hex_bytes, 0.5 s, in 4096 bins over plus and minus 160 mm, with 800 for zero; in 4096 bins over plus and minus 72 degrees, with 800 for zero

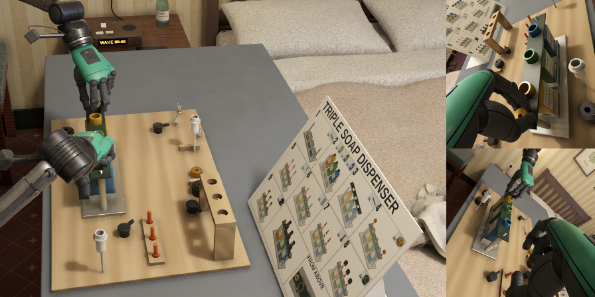R -211 699 911, 7 96 28, -4 -28 96, 21, tips 16 21 106, 17 72 107, 6 43 75, -10 40 66, -22 39 59. L -271 772 1283, 0 100 -2, -68 1 74, 9, tips 24 -36 123, 23 -57 125, 6 -62 125, -10 -43 56, -22 -42 51. Base. Camera 902, 2 56 82, 100 -4 0

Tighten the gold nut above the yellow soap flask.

800800800800800800C66800800800800800800800800800800800800800800800800800800800800800ADC7BC90782A80474B81880077A81D8028228517FC810846800800800
